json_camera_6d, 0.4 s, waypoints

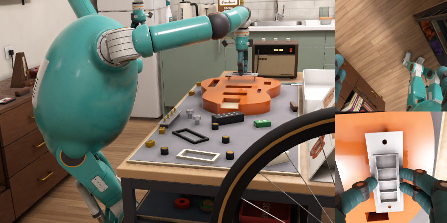R 312 -172 1796, 6 94 33, 28 -33 90, 30, tips 0 -28 145, 12 19 147, -12 19 147. L -136 -355 2122, 5 96 29, 61 20 -77, 126, tips 0 75 145, 12 -74 147, -12 -74 147. Base. Camera 1324, -4 -96 -29
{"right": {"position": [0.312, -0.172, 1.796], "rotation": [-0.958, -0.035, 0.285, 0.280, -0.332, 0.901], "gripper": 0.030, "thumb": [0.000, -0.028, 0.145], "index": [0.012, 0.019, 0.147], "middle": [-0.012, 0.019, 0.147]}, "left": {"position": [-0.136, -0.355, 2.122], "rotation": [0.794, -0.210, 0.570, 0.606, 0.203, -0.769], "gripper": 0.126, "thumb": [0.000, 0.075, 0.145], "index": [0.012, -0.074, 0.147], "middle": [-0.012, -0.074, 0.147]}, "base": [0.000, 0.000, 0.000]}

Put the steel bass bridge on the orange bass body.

{"right": {"position": [0.313, -0.168, 1.802], "rotation": [-0.958, -0.035, 0.285, 0.280, -0.333, 0.901], "gripper": 0.015, "thumb": [0.000, 0.000, 0.134], "index": [0.012, -0.004, 0.137], "middle": [-0.012, -0.004, 0.137]}, "left": {"position": [-0.136, -0.355, 2.121], "rotation": [0.795, -0.211, 0.569, 0.605, 0.202, -0.770], "gripper": 0.126, "thumb": [0.000, 0.075, 0.145], "index": [0.012, -0.074, 0.147], "middle": [-0.012, -0.074, 0.147]}, "base": [0.000, 0.000, 0.000]}
